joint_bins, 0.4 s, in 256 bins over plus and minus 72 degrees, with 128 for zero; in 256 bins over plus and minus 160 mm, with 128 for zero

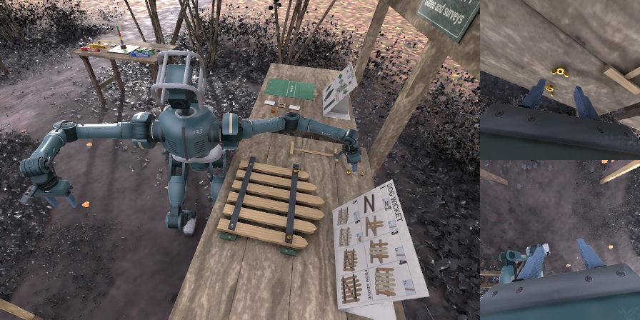R joints 127 73 -114 92 -79 101 19, 427 -448 141, 0 0 -100, -1 -100 0, 64. L joints 85 109 -83 53 -104 76 -139, 118 864 62, -3 37 -93, -100 -9 0, 56. Torso joints 255. Base. Camera 1003 230 922, -73 3 -68, 2 100 2

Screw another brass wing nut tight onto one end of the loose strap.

128 128 128 128 128 128 128 149 128 128 125 128 130 126 128 130 128 128 128 128
